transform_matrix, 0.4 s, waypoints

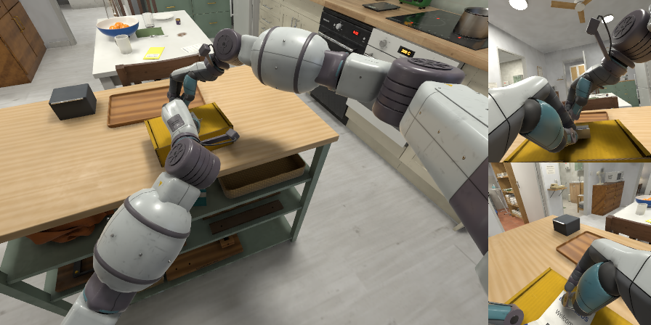R 871 -98 100, -27 50 -82, 88 47 -1, 0, tips 21 46 153, 24 70 155, 9 55 93. L 784 -116 109, 69 -28 -67, -73 -32 -61, 0, tips 21 -47 153, 25 -63 154, 9 -56 78. Base. Camera 218 -33 515, 63 -28 -72, -41 -91 0
right matrix: -0.378 0.885 -0.272 0.871 0.729 0.466 0.501 -0.098 0.571 -0.009 -0.821 0.100; gripper: 0.000; thumb: 0.021 0.046 0.153; index: 0.024 0.070 0.155; middle: 0.009 0.055 0.093
left matrix: 0.047 -0.727 0.685 0.784 -0.903 -0.323 -0.281 -0.116 0.426 -0.606 -0.672 0.109; gripper: 0.000; thumb: 0.021 -0.047 0.153; index: 0.025 -0.063 0.154; middle: 0.009 -0.056 0.078
base: 0.000 0.000 0.000

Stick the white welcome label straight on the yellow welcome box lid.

right matrix: -0.379 0.885 -0.271 0.873 0.729 0.466 0.502 -0.131 0.571 -0.007 -0.821 0.100; thumb: 0.021 0.045 0.153; index: 0.025 0.071 0.155
left matrix: 0.047 -0.726 0.686 0.784 -0.903 -0.324 -0.281 -0.116 0.426 -0.607 -0.671 0.110; thumb: 0.024 -0.058 0.149; index: 0.025 -0.060 0.153
